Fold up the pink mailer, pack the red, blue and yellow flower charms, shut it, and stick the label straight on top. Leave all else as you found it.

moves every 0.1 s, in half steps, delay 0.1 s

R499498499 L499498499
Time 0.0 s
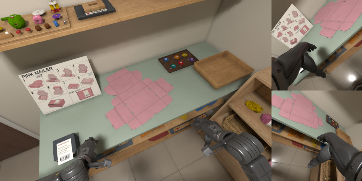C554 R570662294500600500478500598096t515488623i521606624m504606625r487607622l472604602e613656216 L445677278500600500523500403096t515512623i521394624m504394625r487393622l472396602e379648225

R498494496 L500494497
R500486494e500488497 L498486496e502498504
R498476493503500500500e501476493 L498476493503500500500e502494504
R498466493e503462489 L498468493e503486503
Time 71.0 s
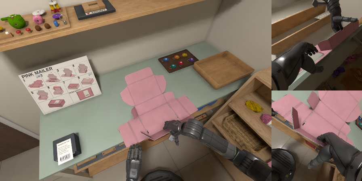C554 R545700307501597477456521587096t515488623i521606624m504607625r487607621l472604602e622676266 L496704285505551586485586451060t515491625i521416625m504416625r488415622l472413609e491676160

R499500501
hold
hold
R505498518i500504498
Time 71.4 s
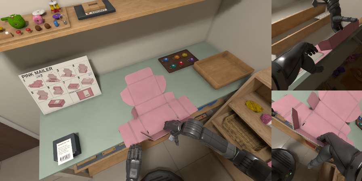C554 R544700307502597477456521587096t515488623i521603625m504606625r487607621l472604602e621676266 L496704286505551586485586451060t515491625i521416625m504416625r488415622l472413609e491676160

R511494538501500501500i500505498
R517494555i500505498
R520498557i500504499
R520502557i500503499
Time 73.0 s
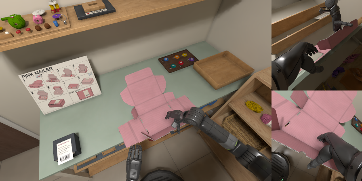C554 R550701324500598480456518588096t515487623i521606624m504604625r487607621l472604602e624672271 L496708285506550587484586452060t515491625i521416625m504416625r488415622l472413609e492677161

L512592508518500501500e512528563
Rt500507502m499505500 L501576525518496501500
Rm499505500 L490556543517494500500
Rm499506500 L483530553514494500500
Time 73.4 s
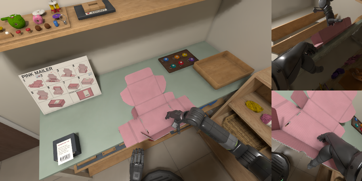C554 R550701324500598480456518588096t515487623i521606624m504605626r487607621l472604602e624672271 L498725286505538592484592463060t515491625i521416625m504416625r488415622l472413609e496683174

L480506550511496500500
Rt499506502 L480476539506502500500
Rm500507499 L484452523501508501500
Rm500508499 L488434513499510504500e466492463
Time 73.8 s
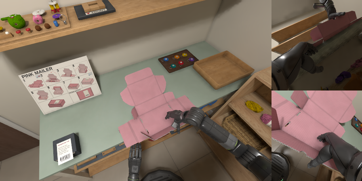C554 R550701324500598480456518588096t515488623i521606624m504604626r487607621l472604602e624672271 L495726296503529596485595471060t515491625i521416625m504416625r488415622l472413609e494686187

L489432509494510503500e451490456
Rt499504501 L489436514484514502500e434486459
Rt499502500 L488444519475516504500m500499500e418484467
Rt499500500m500502501 L489448520469518507500r500498500e402480479
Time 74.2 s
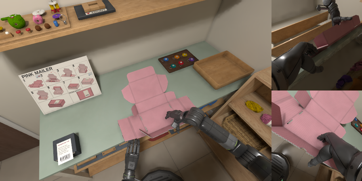C554 R550702324500598481456517588096t515492624i521606624m504610624r487607621l472604602e624672271 L493714298510534593481593468059t515491625i521416625m504416625r488416622l472413609e485684179

Rt500495499m500501501 L493452519466518507500
Rt500495499m500499501 L502454521466520507500
Rm501497501 L510460521466520507500r499497500
Rm501495502 L516464524466520507500r499496500
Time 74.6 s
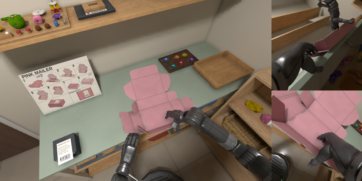C554 R550702325500598481456517588096t515490624i521606624m503613624r487607621l472604602e624672271 L492705301519555581472582451060t515491625i521416625m504415625r488417622l473413609e462679178

Rm501494503 L519470526468520508500
Rm502492503 L521474531466520509500r500495500
Rm502490503 L519480529468520511500
Rm502488503 L513484527471522511500
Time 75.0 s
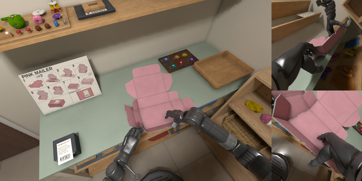C554 R550702325500598482456517588096t515488623i521606624m503614624r487607621l472604602e624672271 L496699305526573563460568438060t515491625i521416625m504415625r487417621l472413609e436666195

Rm502486503 L510490521473524508500r501495500e435402606
Rm503485503 L506492520475524506500e452402600
Rm503485503 L506496517476524505500e466400600
Rm503487503 L503496520477520503500i500499500r500496501e477402594
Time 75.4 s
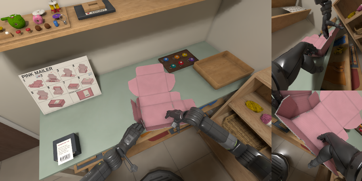C554 R550702325500598482457517589096t515488623i521606624m503610624r487607621l472604602e624672271 L498697308529585545447553434060t515491625i521417625m504415625r488415621l472413609e422647216

Rm503488503 L502496521479508494500
L505496521481496482500
L506498520481488474500i501498500
Rm502490502 L506498520484484471500i501497500r499497500
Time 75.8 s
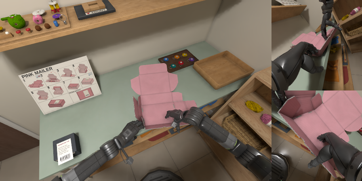C554 R550702326500598482457516589096t515488623i521606624m504606625r487607621l472604602e624672271 L497696311534589531445546430059t515491625i520417625m504415625r488414622l472413609e419634228

L505498521484482468500
L505498521484480468500r499498500
Rm502493502 L505498521484480468500i500497500
Rm501494502 L503500520484480471500r499498500
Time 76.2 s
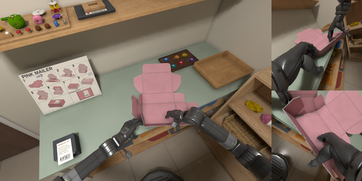C554 R550702325500598482457517589096t515488623i521606624m505603625r487607621l472604602e624672271 L497696314549583526465546418060t515491625i521416625m504415625r488414622l472413609e420637227

Rm501495502 L505500518485480469500
Rm501496502 L503500520485480469500
L503502520485480469500i500499500
Rm502496502 L503500520485480469500
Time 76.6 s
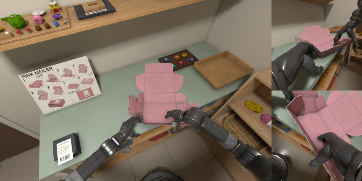C554 R550702325500598482457517589096t515488623i521606624m504604626r487607621l472604602e624672271 L497696317561575525487541410061t515491625i521414625m504415625r487415622l472413609e422643225

L505502518485480469500i501500500r500498500
Rm502496501 L505500518485480469500i500501500
Rm502496501 L505500518484480468500
Rm502496501 L509500517484478471500i500501500
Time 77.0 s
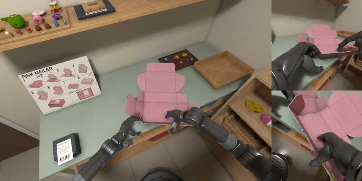C554 R550701325500598482457517589096t515488623i521606624m504605626r487607621l472604602e624672271 L497696320572564527508531405061t515491625i521414625m504415625r487415622l472413609e425650222

Rm502497502 L512500517484474476500i500501500r500499500e556580462
L512500514484470485500
L509498514483466489500
Rm502497501 L506496514484464491500r500501500
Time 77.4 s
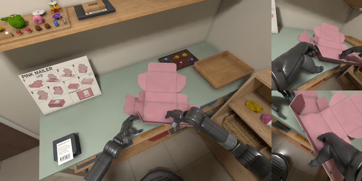C554 R550702325500598482457517589096t515488623i521606624m504606626r487607621l472604602e624672271 L498695323576556533528517406060t515491625i521416625m504415625r487414622l472413609e435664214

L503496514483464492500
L502498513484468493500r501501500
L499498507490478496500
hold
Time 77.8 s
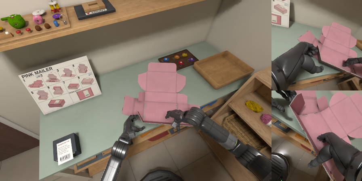C554 R550702325500598481457517589096t515488623i521606624m504606625r487607621l472604602e624672271 L499694325570556543550504413060t515491625i521416625m504415625r487414622l472413609e453678209

Rm501497502
hold
Rm501498502
hold
hold
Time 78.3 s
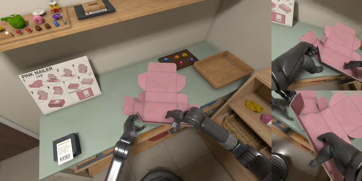C554 R550701325500598482457517589096t515488623i521606624m504606626r487607621l472604602e624672271 L499694325569556546554503416060t515491625i521416625m504415625r488415622l472413609e456679208

hold
hold
hold
Rm502498501
hold
hold
hold
Rm502499501
hold
hold
Rm501499501
hold
hold
hold
hold
hold
Rm502499502
hold
hold
hold
hold
hold
hold
hold
hold
hold
hold
Rm501499501
hold
hold
hold
hold
hold
hold
hold
hold
Rm502500501
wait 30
Rm501500500
hold
hold
Rm501499501
hold
Rm501499502
hold
hold
Rm502499502
hold
hold
hold
hold
hold
hold
hold
hold
hold
hold
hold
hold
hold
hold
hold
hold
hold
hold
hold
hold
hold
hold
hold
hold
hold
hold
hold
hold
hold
Rm501500501
hold
hold
hold
hold
hold
hold
hold
hold
Rm502500501
hold
hold
hold
hold
hold
hold
hold
hold
hold
hold
hold
hold
hold
hold
hold
hold
hold
hold
hold
Rm502499502
hold
hold
hold
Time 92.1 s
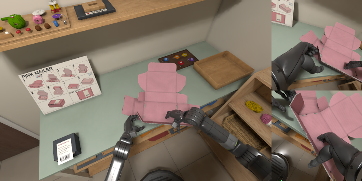C554 R550702325500598481457517589096t515488623i521606624m504607625r487607621l472604602e624672271 L499694325569556546554503416060t515491625i521416625m504415625r488415622l472413609e456679208

hold
Rm501500501
hold
Rm501500500
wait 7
Rm502499502
hold
hold
hold
hold
R498508493 L493492487t500505500i500495500m500496500r500496500l500497500
R498500493 L485484472499502499500t500510500i500490500m500490500r500490500l500492498
R498496493491496497500 L475480468t500515500i500487500m500485500r500485500l500488496
R496494496493492499500 L465476473496502499500t500515499i500488500m500485500r500488500l500489495
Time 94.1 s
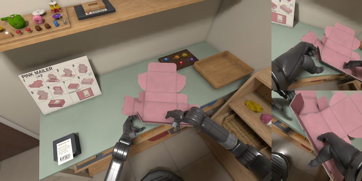C554 R551701325500598480457518588096t515488623i521606624m504607626r487607621l472604602e624672271 L498692323569556545553502415069t515495625i521411626m504411626r488410622l472409609e454679206

R491494497497480500500 L448464479496504499500r500491500l500492496
R484496499499468501500m500499500 L433458483494506497500i500495499r500495500
R480496501500462500500m499500499 L415464491493508499500
R479498499500464500500m498501499 L404478500491508497500
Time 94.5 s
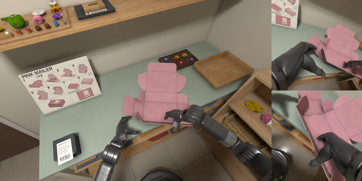C554 R549700324503598478446520582096t515488623i521606624m506606627r487607621l472604602e624671274 L488686318571557542551499414096t515510624i521398625m504396626r488396622l472398604e443672203

R482498499500468500500 L396494514491506497500i500499500
R486502498499468501500 L395508524491506497500
R496500502499468501500 L408520539493506499500
R506500503500464503500 L425530550496504499500
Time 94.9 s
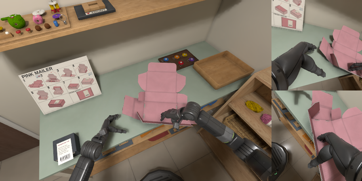C554 R545700324509597480428520566096t515488623i521606624m504606626r487607621l472604602e622669278 L468685320574558535547493412096t515510624i521396625m504396626r488395622l472397603e427658205

R514498502501462501500 L452536554496504499500
R521498504500460500500 L473532546496504499500
R523500502499460501500t499500500 L488518527
R521500501499460501500
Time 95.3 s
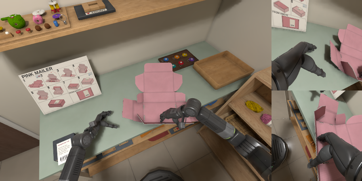C554 R547700325514598483413520545096t516488623i520606624m504606626r487607621l472604602e624666280 L456691330575558530544490411096t515510624i521396625m504396626r488395622l472397603e428656215

R520500499500460503500i502499501 L501500499
R518498501501460501500
R520498502500460500500
R520500502500462500500
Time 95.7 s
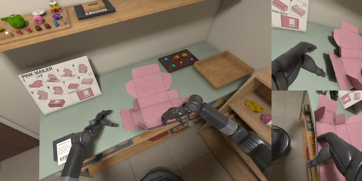C554 R551700325517598487404519520096t516487623i521605624m504606626r487607621l472604602e627662283 L456692331575558530544489411096t515510624i521396625m504396626r488395622l472397603e429657217

R513500501499476501500
hold
Rt498501500
Rt498502500i501502499
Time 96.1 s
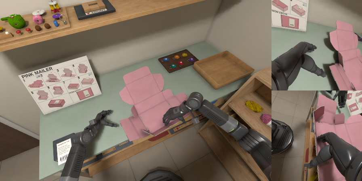C554 R554701326519598490402519502096t516487623i521604625m504606626r487607621l472604602e627661285 L456692331575559530544489411096t515510624i521396625m504396626r488395622l472397603e429657217

hold
Ri500503499
hold
R503498497 L500496497
